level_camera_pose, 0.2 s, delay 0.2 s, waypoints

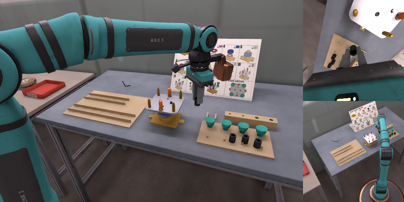R 149 359 603, 0 100 -1, -31 1 95, 21. Camera 1315, -4 51 86, 100 8 0
R537590401500600499469501595021

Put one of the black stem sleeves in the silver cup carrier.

R512580424500600500470500595000
